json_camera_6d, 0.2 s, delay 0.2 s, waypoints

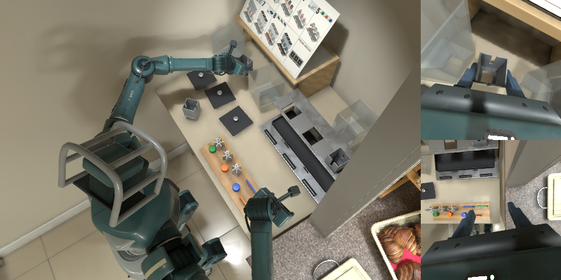R 215 201 1057, 43 12 90, 65 65 -40, 72. L 147 -342 1544, 55 -19 81, 72 60 -36, 57. Base. Camera 1392, -11 -42 -90
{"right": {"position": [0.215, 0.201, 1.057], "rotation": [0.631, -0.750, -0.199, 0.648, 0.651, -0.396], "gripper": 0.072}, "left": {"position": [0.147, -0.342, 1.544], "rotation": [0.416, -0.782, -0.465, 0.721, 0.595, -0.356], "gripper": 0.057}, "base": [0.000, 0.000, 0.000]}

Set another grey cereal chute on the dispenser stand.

{"right": {"position": [0.215, 0.201, 1.057], "rotation": [0.631, -0.750, -0.199, 0.648, 0.651, -0.395], "gripper": 0.072}, "left": {"position": [0.146, -0.391, 1.408], "rotation": [0.424, -0.774, -0.470, 0.716, 0.604, -0.349], "gripper": 0.052}, "base": [0.000, 0.000, 0.001]}
